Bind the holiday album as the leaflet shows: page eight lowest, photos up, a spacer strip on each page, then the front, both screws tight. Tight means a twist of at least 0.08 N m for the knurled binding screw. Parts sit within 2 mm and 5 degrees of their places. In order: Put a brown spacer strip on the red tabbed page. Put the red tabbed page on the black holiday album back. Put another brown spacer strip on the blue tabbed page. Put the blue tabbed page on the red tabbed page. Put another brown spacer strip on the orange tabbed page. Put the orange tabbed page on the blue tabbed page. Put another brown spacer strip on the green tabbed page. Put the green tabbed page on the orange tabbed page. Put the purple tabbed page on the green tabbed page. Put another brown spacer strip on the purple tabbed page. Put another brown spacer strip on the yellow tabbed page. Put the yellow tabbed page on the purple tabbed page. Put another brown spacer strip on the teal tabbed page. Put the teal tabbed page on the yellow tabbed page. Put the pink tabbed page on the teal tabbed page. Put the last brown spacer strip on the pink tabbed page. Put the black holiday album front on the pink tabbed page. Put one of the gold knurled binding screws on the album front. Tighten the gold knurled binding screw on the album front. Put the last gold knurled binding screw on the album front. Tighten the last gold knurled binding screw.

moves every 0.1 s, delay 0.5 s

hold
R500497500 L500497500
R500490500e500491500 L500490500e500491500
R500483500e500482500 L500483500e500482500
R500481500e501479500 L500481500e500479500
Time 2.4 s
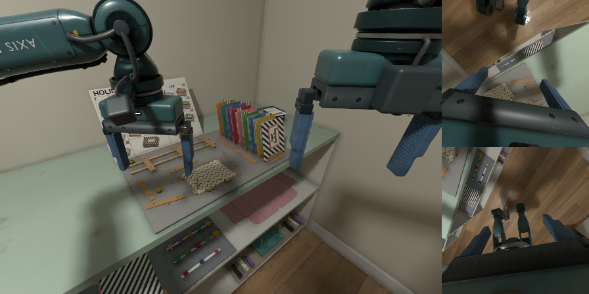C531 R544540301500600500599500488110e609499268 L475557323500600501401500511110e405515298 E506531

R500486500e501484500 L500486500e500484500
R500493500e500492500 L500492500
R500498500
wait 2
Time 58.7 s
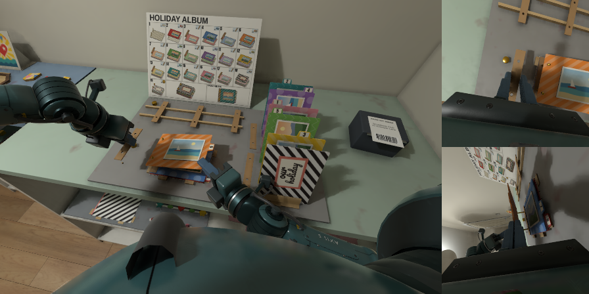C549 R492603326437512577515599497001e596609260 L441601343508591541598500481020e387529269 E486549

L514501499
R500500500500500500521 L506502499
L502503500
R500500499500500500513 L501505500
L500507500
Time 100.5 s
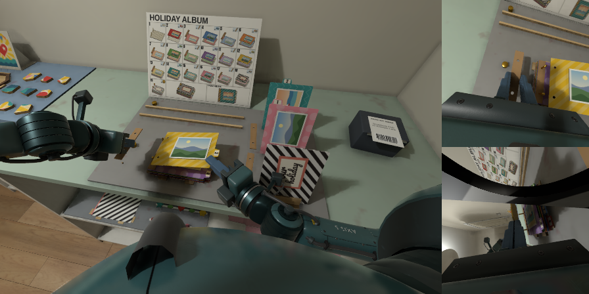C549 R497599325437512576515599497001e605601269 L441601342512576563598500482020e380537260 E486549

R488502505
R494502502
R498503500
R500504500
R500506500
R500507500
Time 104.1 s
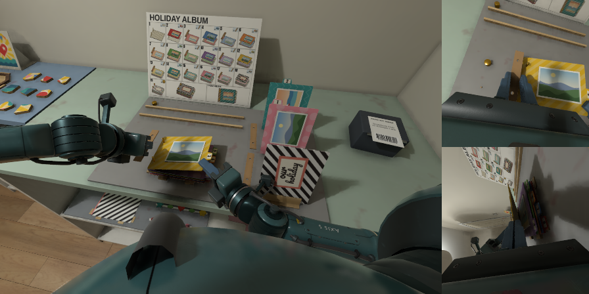C549 R492604327437515577519598496006e600604270 L454602341512576564598500482020e385538268 E486549

R517500485 L500507500
R518500484 L500507500
R511499490e512492493 L500505500
R503499497e504497500
R500500500e500500501 L499501500
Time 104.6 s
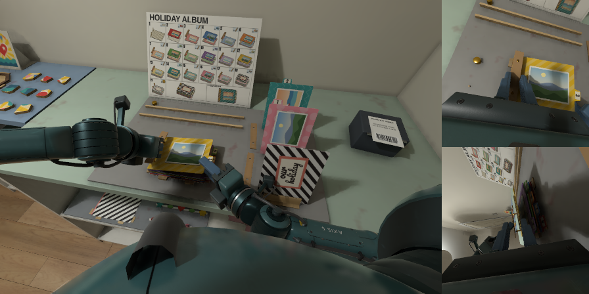C549 R494604325437515576518598496025e601604269 L460603341511576564598500482020e389540274 E486549

hold
hold
L500500500
hold
hold
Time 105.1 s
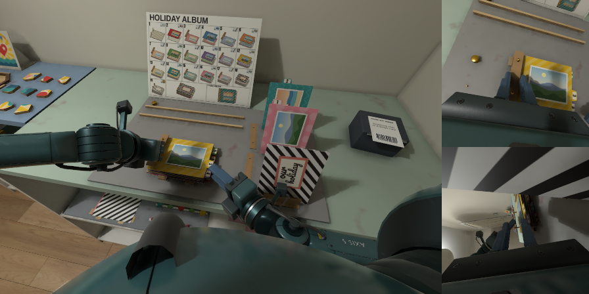C549 R500604320437515576518598496024e608600264 L460606341511576564598500482020e389542274 E486549

R491492503502498497497 L500503500
R482482505503495495500 L500506500
R475473507504492493500 L500506500
R473468509505490491500e482493549 L500505500500500500512
R473464511506488489500e483483557
R477461513506487489500e486474557 L500499500
R486459514505486489500 L500491499
R496459516504485488500e501475529 L500484498e498488498
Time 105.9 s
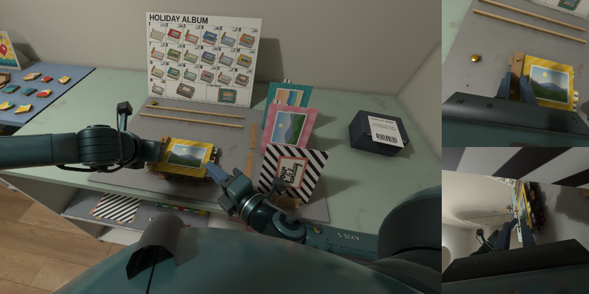C549 R496601321435515575522598499021e605601269 L460607341511576564598500482020e389543274 E486549

R510459516503485486500e522434536 L500482498
R523462514501486486500 L502485499499500500505
R534466518501487485500 L511490500496500501500
R537475518502487488500 L522493500493500502500
R537484519503486490500 L532497499489500502500
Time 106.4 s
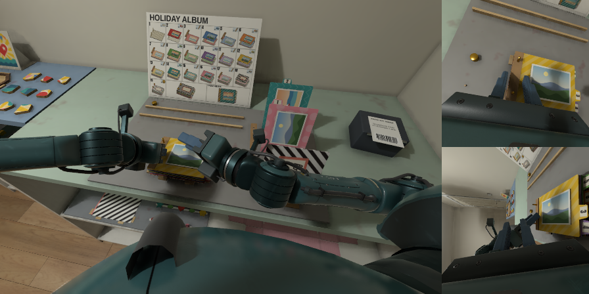C549 R484581328424521561539591516021e597590297 L460607341511576564598500482032e389543274 E486549

R538488520503486491500 L538499500487500502500e536489530
R539493521504486491500 L544501500486501503500e544491532
R541496522505486491500 L549503500484501504500e552495532
R542499522506485492500 L551505499483500504500
R543501522506484492500 L553506498482500503500
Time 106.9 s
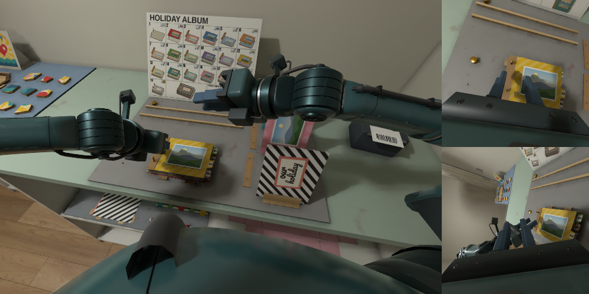C549 R496563336418538543553578532021e614557304 L464600340510580559598500482037e393537277 E486549

R543503522507484492500 L553507497482500503500
R544505522507484492500 L552507497483501503500
R544507522508485492500 L550507495484501503500
R543507522508485492500 L546509494485501503500
R542509522508485491500 L538508493488501502500
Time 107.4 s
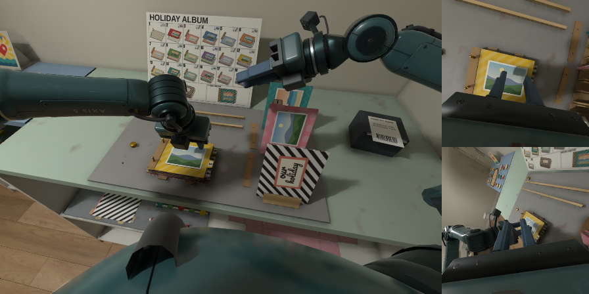C549 R518558348417549526555566552021e624547293 L489601340505594534598501482037e418534294 E486549

R540509521508485492500e490498515 L527506492492501501500
R538510520508485492500 L517504493496501501500
R535511519508486492500 L509502497498500500500
R532513518508487492500
R529514517507488492500 L500501500500500500500
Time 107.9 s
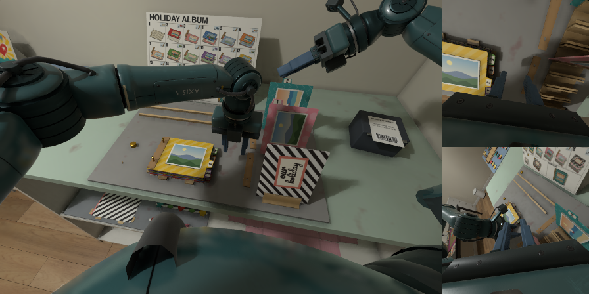C549 R542561361420559509545550574021e623548294 L516605337500600502598501480037e451541300 E486549

R524513514506490493500
R518511511505492494500 L500500500
R512508507503495496500
R506504504502498498500
hold
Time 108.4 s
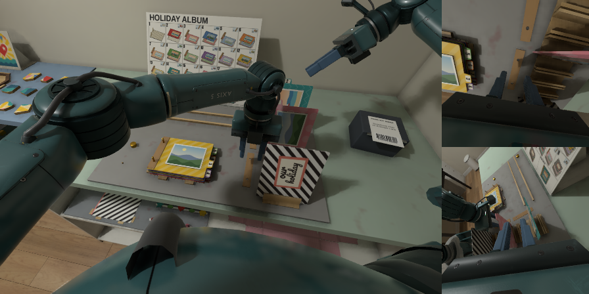C549 R563566371427569498528533590021e617548302 L525607334499600493598500479037e462544299 E486549

R500500501500500499500
R500500500
hold
hold
R499502500 L500502500
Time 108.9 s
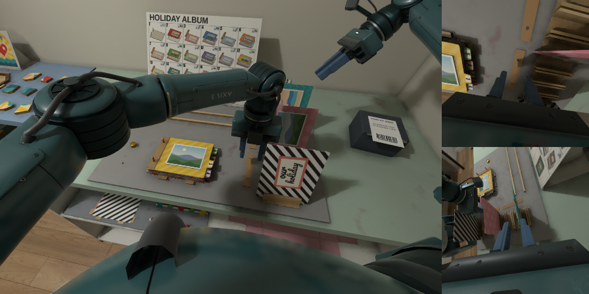C549 R572571376434575494518524595021e612548307 L525607334498600493598500479037e462544299 E486549

R497508502500500501500 L500512499
R494515503 L500522498
R489519502 L500523498
R486518500 L500519499
R488513499 L500512500
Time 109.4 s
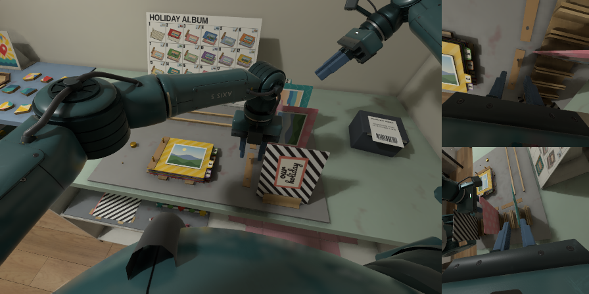C549 R572571376434575494518524595021e612547307 L525607334498600493598500479037e462544299 E486549

R493508499 L500506500
L500502500
R499501500
hold
R500500500500500500479 L500502500500500500463
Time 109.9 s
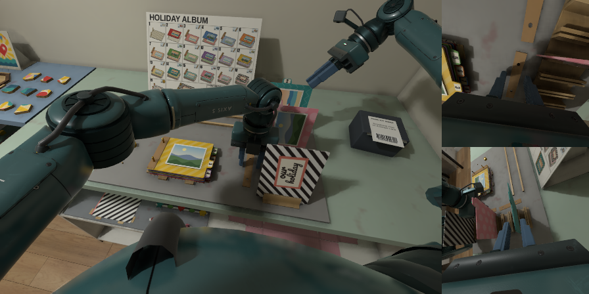C549 R567579377434575494518524595021e611551307 L525617334498600493598500479037e463549298 E486549

hold
hold
hold
hold
hold
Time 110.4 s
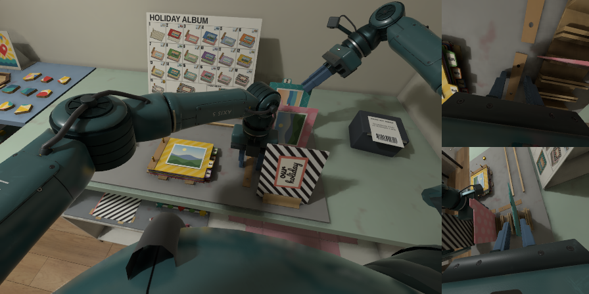C549 R565581377434575494518524595021e612552307 L525618334499600493598500479037e463549298 E486549

hold
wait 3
R501496502 L499495500
R501490503 L497488501
R500480505 L487481505
R497474506500500501500 L474478507499499500500
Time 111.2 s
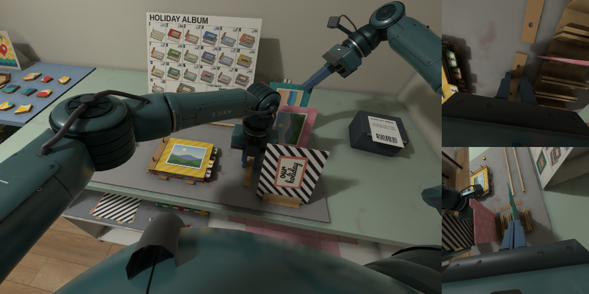C549 R565581376434575494518524595001e612552307 L525618334499600494598500479020e463549298 E486549

R487476504499502502500 L461477509498499500500
R477481500498505504500e500495501 L454477509498499501500
R467486495497507506500e504499497 L450480508
R462489492495508507500e505503494 L448485507
R458493489494510508500 L447489506
R456495487494511509500 L446491506499499500500
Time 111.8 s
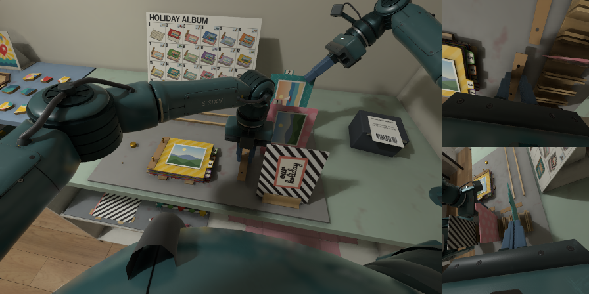C549 R565573378433574494518524595001e609549309 L519611336499600493598500479020e457545300 E486549

R457495485494512509500 L447494506
R459496483493513509500 L446496506
R462496482493514509500 L445498506501500500500
R464496481493514510500 L446500506
R468496480493515509500 L446503506
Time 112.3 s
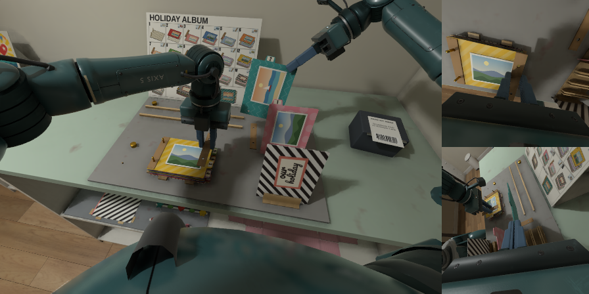C549 R547566375425566498528534590001e611549308 L492601340498600492598500480020e434539299 E486549

R471496479493516509500e510497489 L448505506
R474496479493516508500e510492490 L456506505501499500500
R476495479493516508500 L466506504
R478495479493516507500 L480504502
R480497479493516507500 L491502501
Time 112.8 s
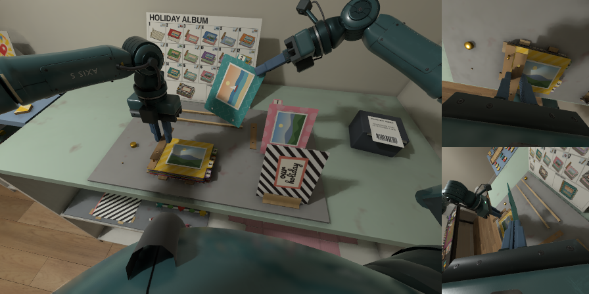C549 R525564366416553511542550576001e615553303 L463599343499600492598500481020e413537292 E486549

R481498480493516507500 L497500500
R481499480493516506500e492510507
R480502481494517506500e488520511
R479506482494517508500
R479509483494517509500
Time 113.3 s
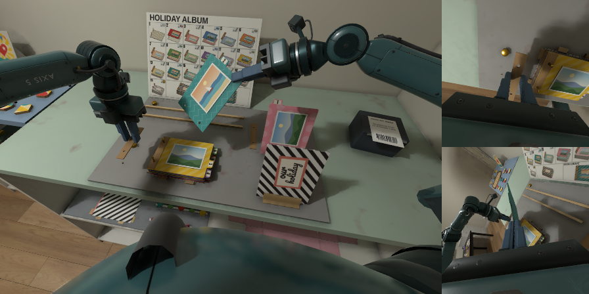C549 R511562355415544530553565554001e620550298 L442602345499600493598500482020e403539286 E486549

R478514484495517510500
R477522485497515512500
R477530485497513514500
R483537482497513515500e473559481
R493542479497513515500e484555466
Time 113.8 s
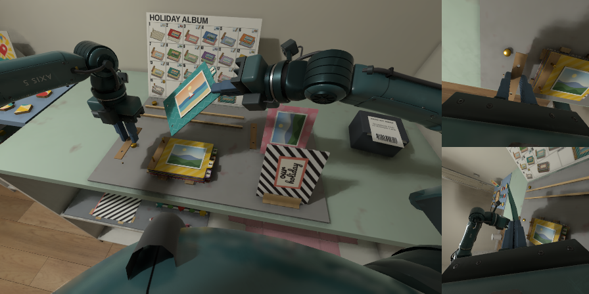C549 R500563344422539550557577529001e615556302 L441602345499600493598500482020e402539286 E486549

R506543479497511516500e503544453
R517541483497509517500e517529446
R521536487498507515500e522515451
R520528490498504512500e519508457
R513518495499502507500e512506468
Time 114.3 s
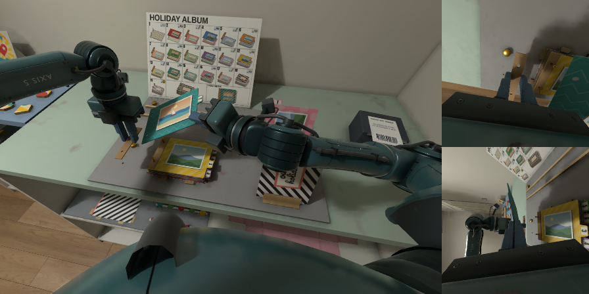C549 R489577335431527567543590508001e598583303 L441602345499600493598500482020e402539286 E486549

R507509498499501503500e504505481
R502502500500501501500e500503492
hold
R500500500
hold
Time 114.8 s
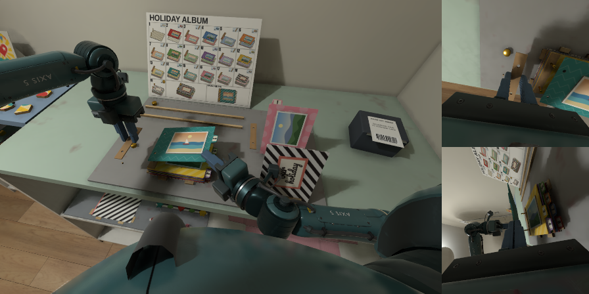C549 R496597326436513576517598498001e605597278 L441602345499600493598500482020e402539286 E486549

hold
hold
R491500502
R484501503500499500500
R486502502
R493503501
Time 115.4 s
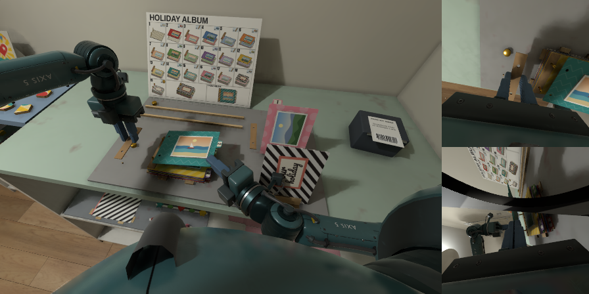C549 R497599325437511577515599497001e606599272 L441602345499600493598500482020e402539286 E486549

R498503500 L500500500
R500504500e499503493
R500507500e498505489
R500508500e498505489
R500505500
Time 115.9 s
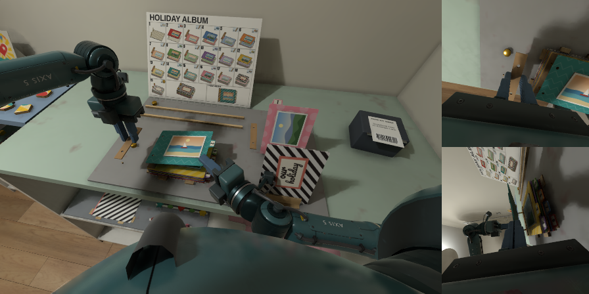C549 R492600326436512576515599497001e601602274 L441602345499600493598500482020e402539286 E486549

R500502500
R500501500
hold
hold
hold
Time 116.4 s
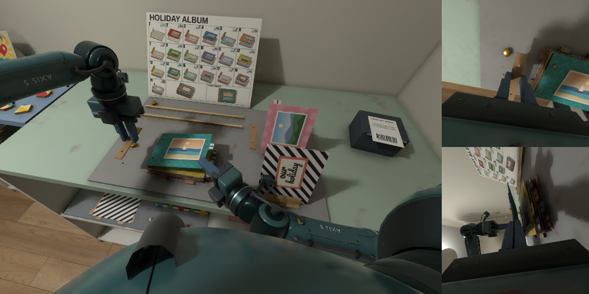C549 R492603326436511576515599497001e600604270 L441602345499600493598500482020e402539286 E486549

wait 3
R499494501499500496500
R498490501498500491500
R498491500498500491500
R498495500499500494514 L502500500
R499497500500500497500 L511501499
R499499500500500499529 L522502498
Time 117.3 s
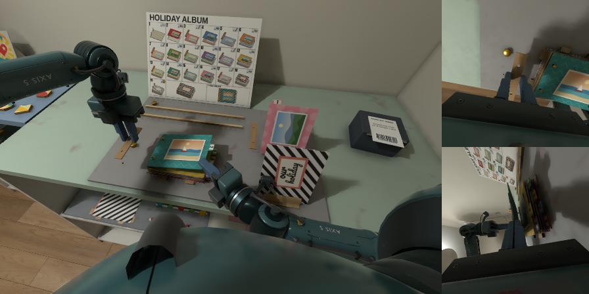C549 R492603326436512576515599497001e600604270 L441602345499600493598500482020e402539286 E486549

R500500500 L531503498
R500500500500500500525 L534504498
L530503498
R500500500500500500519 L523502498
L514502499
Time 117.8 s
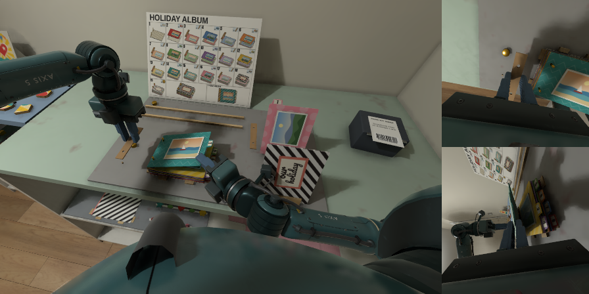C549 R491600327438521576527596495010e598603276 L443602345499600493598500482020e403539286 E486549

L507502499
R504500499 L502503500
R508500498 L501505500
R512500498 L500507500
R513500498 L500508500
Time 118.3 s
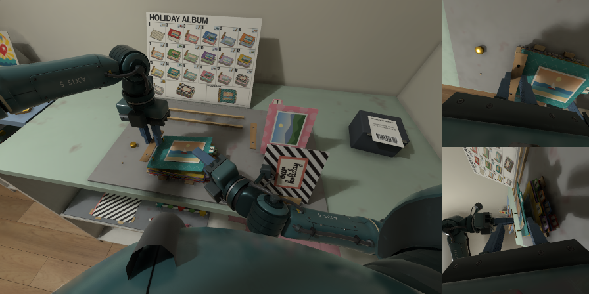C549 R491600327438521576527596495053e598603277 L458604344499600493598500482020e411540291 E486549

R508500498 L500506500
R503500499
hold
hold
hold
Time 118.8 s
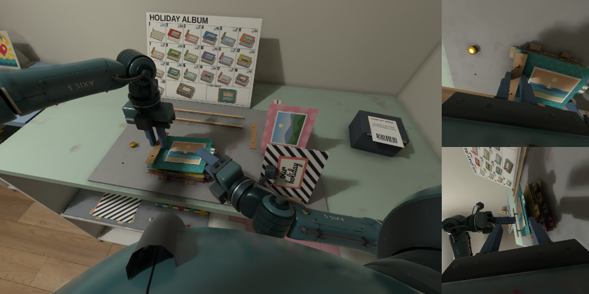C549 R494600326438521576527596495056e601601275 L460606344499600493598500482020e412541292 E486549

R490489502502497497466e493498516 L500502500
R480477504505493494500e485496531 L500504500500500500512
R475467506506490492500e482491541 L499504500
R475461507506488491500e482483547 L500500500
R482457510506486490500 L500488500
R492457514505484489500 L499477501501500500488
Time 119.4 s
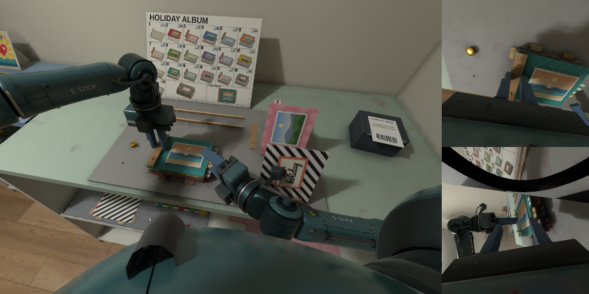C549 R497600325438521576527596495056e604600274 L461607344499600493598500482020e412542292 E486549

R507458515504484489500 L496477501506500499500
R520460514503485488500 L492483500510500498500
R528467513503485488500 L488490500514500497500
R532477513503485489500 L485494500517500497500
R535485513504486490500 L483498499519500496500e466496473
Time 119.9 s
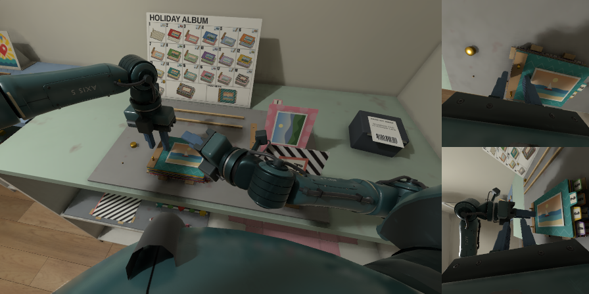C549 R485582329428524566540591511022e596592296 L461607344499600493598500482032e412542292 E486549

R536490512506486490500 L482500498519500496500
R538495511507485490500 L481502498518500496500
R539498510507485491500 L482504499518500496500
R539500509507485492500 L483505499518500496500
R540503509507485491500 L484504499518500497500
